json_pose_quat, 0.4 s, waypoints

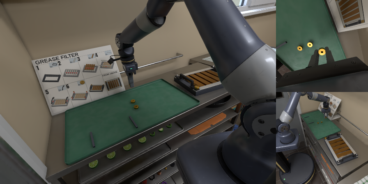R 544 262 91, -1 0 -100, 99 10 -1, 24. Base. Camera -83 298 417, 85 -9 -52, -17 -98 -10
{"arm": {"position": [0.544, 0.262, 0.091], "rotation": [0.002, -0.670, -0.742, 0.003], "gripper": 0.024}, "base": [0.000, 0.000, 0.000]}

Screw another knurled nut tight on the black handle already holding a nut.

{"arm": {"position": [0.585, 0.130, 0.091], "rotation": [0.002, -0.492, -0.870, 0.002], "gripper": 0.012}}
